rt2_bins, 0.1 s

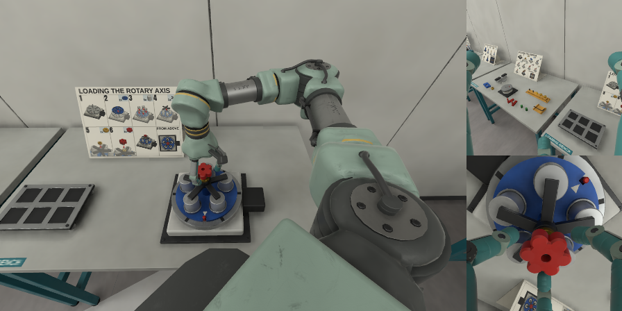R 421 -282 198, 1 0 -100, 52 85 0, 65, tips 0 -40 147, 36 21 147, -35 20 147. L 441 369 634, 99 -10 -7, -6 -90 43, 142, tips 0 82 147, 71 -41 147, -71 -41 147. Base. Head -46 46. Camera 81 -57 675, 48 -50 -72, -72 -70 0

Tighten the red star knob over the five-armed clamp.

0 128 128 128 128 128 172 137 128 128 128 128 128 128 128 128 128 128 128 128 128 128 128 0 128 128 128 128 128 128 128 128 128 128 128 128 128 128
